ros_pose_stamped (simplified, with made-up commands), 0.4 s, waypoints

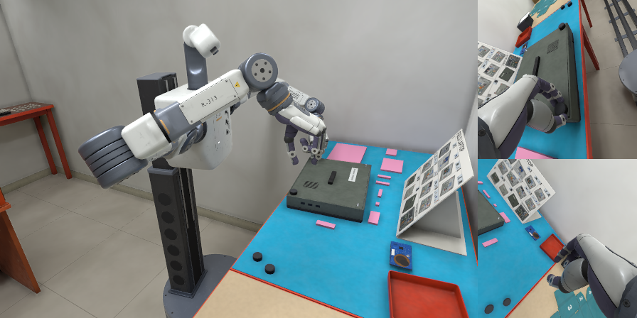R 460 -340 337, 0 0 -100, 98 18 0, 15, tips 15 25 125, 15 68 125, 6 43 74, -10 41 66, -22 39 60. L 437 286 69, 0 0 -100, -26 96 -1, 20, tips 16 -28 124, 24 -63 126, 6 -63 126, -10 -43 56, -22 -42 50. Base. Camera 520 -978 628, -30 86 -41, 95 30 -5
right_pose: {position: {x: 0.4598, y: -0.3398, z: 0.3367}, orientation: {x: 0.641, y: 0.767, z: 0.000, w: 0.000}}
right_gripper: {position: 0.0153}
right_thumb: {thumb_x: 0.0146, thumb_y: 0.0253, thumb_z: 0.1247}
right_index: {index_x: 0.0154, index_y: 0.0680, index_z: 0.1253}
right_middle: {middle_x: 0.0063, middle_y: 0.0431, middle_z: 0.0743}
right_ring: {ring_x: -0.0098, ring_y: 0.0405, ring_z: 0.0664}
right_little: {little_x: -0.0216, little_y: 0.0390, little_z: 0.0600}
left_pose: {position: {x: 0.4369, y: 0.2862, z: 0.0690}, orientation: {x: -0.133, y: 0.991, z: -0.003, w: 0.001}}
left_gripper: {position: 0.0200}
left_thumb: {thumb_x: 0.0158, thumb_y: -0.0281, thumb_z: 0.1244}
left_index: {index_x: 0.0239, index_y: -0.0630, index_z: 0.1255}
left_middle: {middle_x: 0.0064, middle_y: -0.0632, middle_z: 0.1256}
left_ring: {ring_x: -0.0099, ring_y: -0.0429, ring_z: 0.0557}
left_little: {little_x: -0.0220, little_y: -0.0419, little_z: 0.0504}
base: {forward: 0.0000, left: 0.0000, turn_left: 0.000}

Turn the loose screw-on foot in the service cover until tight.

right_pose: {position: {x: 0.4602, y: -0.3396, z: 0.3366}, orientation: {x: 0.641, y: 0.767, z: 0.000, w: 0.000}}
right_gripper: {position: 0.0152}
right_thumb: {thumb_x: 0.0147, thumb_y: 0.0258, thumb_z: 0.1248}
right_index: {index_x: 0.0150, index_y: 0.0677, index_z: 0.1255}
right_middle: {middle_x: 0.0063, middle_y: 0.0432, middle_z: 0.0745}
right_ring: {ring_x: -0.0098, ring_y: 0.0406, ring_z: 0.0665}
right_little: {little_x: -0.0214, little_y: 0.0390, little_z: 0.0595}
left_pose: {position: {x: 0.4367, y: 0.2854, z: 0.0690}, orientation: {x: 0.304, y: 0.953, z: -0.005, w: 0.002}}
left_gripper: {position: 0.0052}
left_thumb: {thumb_x: 0.0153, thumb_y: -0.0460, thumb_z: 0.1194}
left_index: {index_x: 0.0226, index_y: -0.0556, index_z: 0.1233}
left_middle: {middle_x: 0.0059, middle_y: -0.0549, middle_z: 0.1225}
left_ring: {ring_x: -0.0100, ring_y: -0.0432, ring_z: 0.0556}
left_little: {little_x: -0.0217, little_y: -0.0420, little_z: 0.0503}
